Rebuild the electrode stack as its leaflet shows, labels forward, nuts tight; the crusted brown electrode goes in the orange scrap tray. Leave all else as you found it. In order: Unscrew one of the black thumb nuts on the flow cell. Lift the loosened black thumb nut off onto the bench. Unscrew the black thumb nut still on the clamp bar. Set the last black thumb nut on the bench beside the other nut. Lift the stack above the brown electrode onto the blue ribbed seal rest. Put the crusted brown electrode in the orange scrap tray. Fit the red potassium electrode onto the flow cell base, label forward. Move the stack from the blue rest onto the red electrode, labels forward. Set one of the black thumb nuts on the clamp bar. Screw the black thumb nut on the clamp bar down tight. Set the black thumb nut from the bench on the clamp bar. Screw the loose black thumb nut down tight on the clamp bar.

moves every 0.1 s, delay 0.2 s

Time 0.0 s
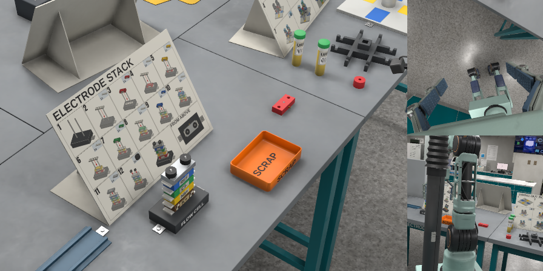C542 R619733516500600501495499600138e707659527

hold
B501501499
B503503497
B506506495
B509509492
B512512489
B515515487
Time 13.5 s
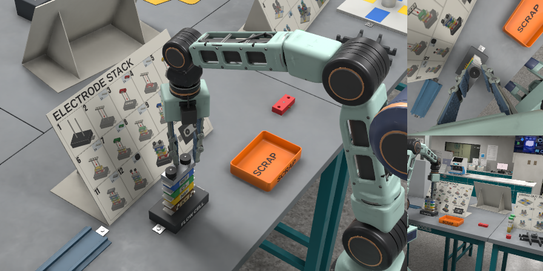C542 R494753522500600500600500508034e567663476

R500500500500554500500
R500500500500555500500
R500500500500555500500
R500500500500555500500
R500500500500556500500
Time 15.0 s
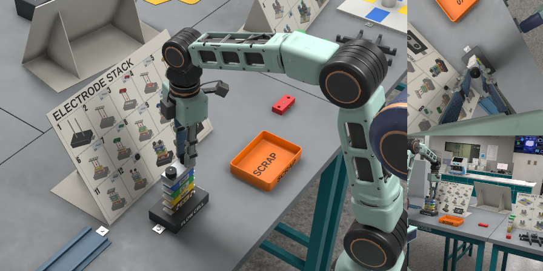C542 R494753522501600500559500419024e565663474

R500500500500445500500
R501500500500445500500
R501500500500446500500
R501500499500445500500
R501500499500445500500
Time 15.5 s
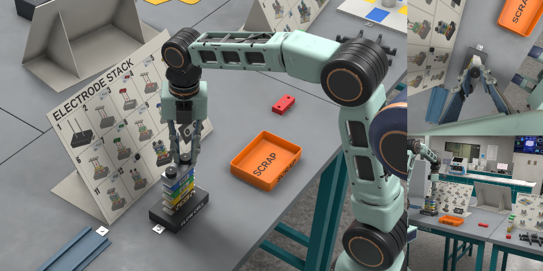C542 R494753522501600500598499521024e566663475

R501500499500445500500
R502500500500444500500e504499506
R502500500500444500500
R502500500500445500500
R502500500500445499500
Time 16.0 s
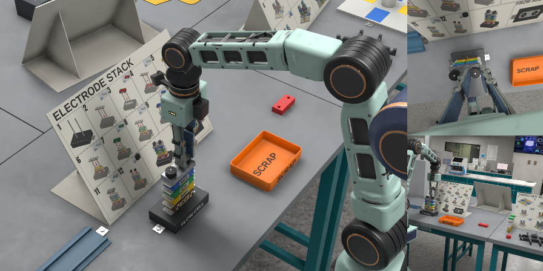C542 R494753522500600501541499591024e567663477

R502500500500445499500
R502500500500445499500
R502500501500445499500
R502500501500446499500
R502500501500445499500
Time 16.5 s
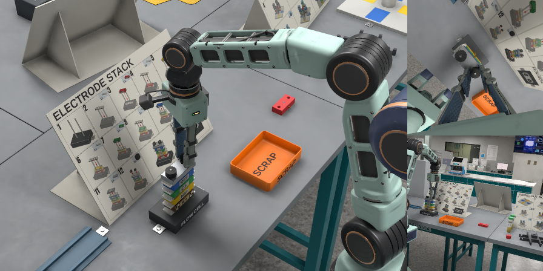C542 R494753521500600500442500581024e569663479

R502500501500444499500
R501500501500445499500
R501500501500445500500
R501500501500449500500
R501500501500469500500
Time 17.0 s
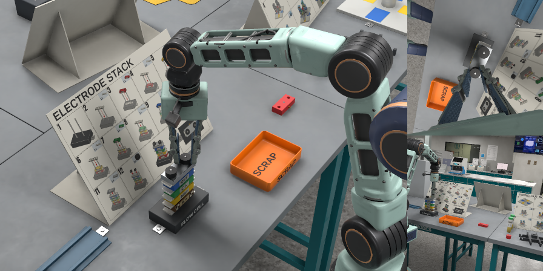C542 R494753521500600500402500480024e570663481

R501500501501489500500
hold
hold
R500500501500502500510
R500500501500508500500
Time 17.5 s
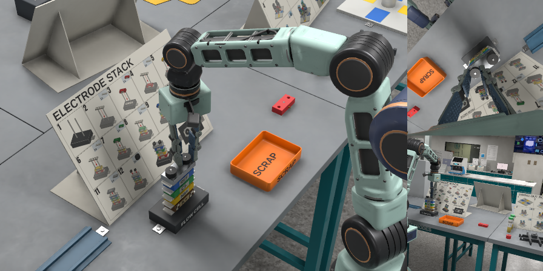C542 R494753521500600500412500453024e570663481

R500500500500527500500
R500500499500545500500
R500500500500553500500
R500500500500555499500
R500500500500555500500
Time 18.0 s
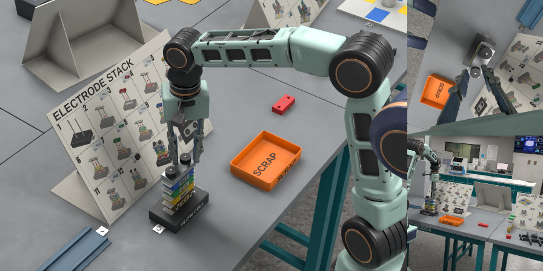C542 R494753521500600500400500500034e570663480

R500500500500555500500
R500499500500554500500
R499500500500556500500
R500500500500556500500
R500500500500554500500
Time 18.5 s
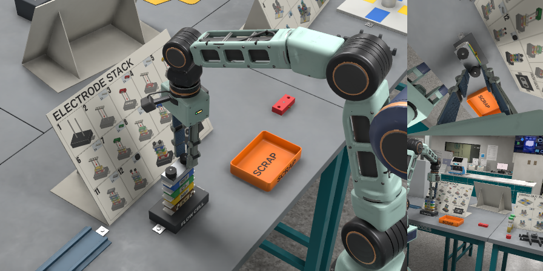C542 R494753521500600500450500586034e568663479

R500500500500554500500
R500500500500556500500
R500500500500556500500
R500500500500555500500
R500500500500554500500
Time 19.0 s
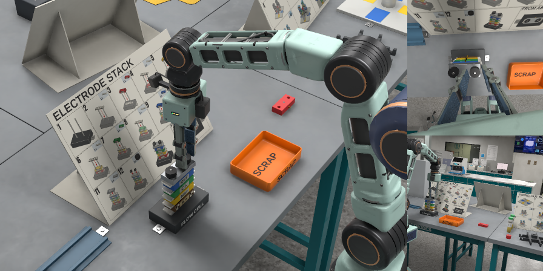C542 R494753521500600500550499587034e567663477

R500500500500554500500
R500500500500555500500
R500500500500556500500
R500500500500555500500
R500500501500555500500
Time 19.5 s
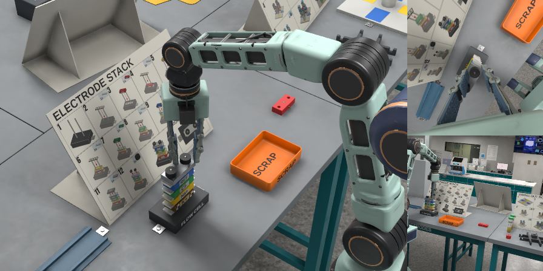C542 R494753521501600500600499502034e566663475

R500500501500555500500
R500500500500555500500
R500500500500555500500
R500500500500551500482
R500500500500534500500
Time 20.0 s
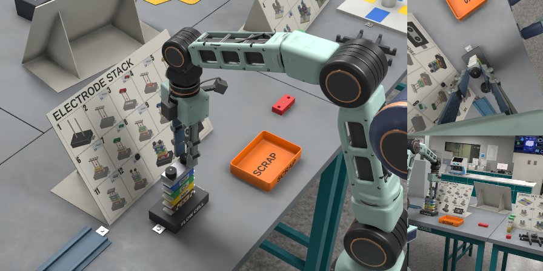C542 R494753522501600500552500414034e565663474

R500500500500510500500
R500500501501481500500
R500500501501457500500
R500500500500446500500
R500500500500445500500
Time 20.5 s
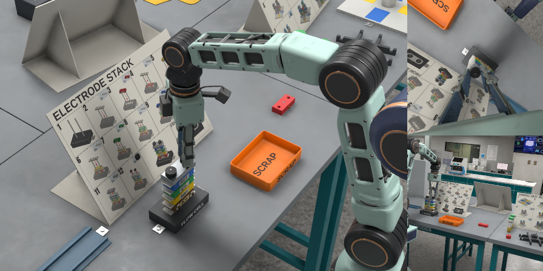C542 R494753522501600500535500406025e565663473

R500500500500445500500
R501500500500445500500
R501500500500446500500
R501500500500445500500
R501500500500444500500e504500505
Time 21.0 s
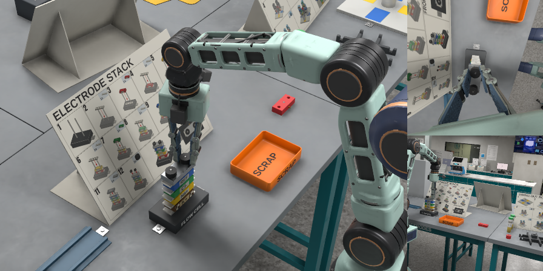C542 R494753522501600501598499482025e566663475

R501500500500445500500
R501500500500446500500
R501500500500445500500
R502500500500445500500
R502500500500444499500
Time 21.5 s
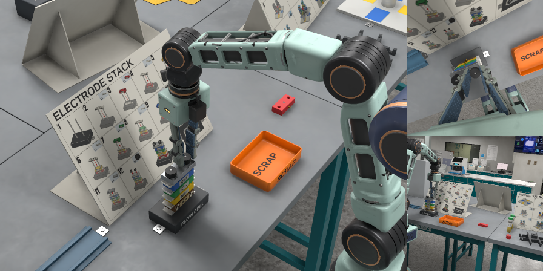C542 R494753522500600501565499576025e567663477

R502500500500445499500
R502500500500446499500
R502500500500445499500
R502500500500445499500
R502500501500445499500
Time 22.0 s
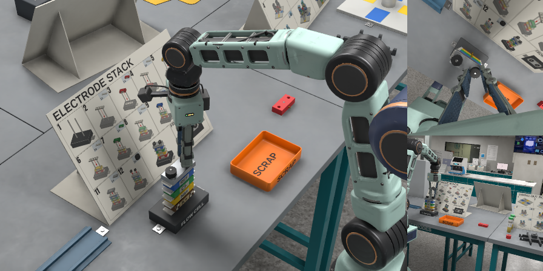C542 R494753521500600500467500594025e568663478

R502500501500445499500
R502500501500445499500
R501500501500445500500
R501500501500445500500
R501500501500449499500
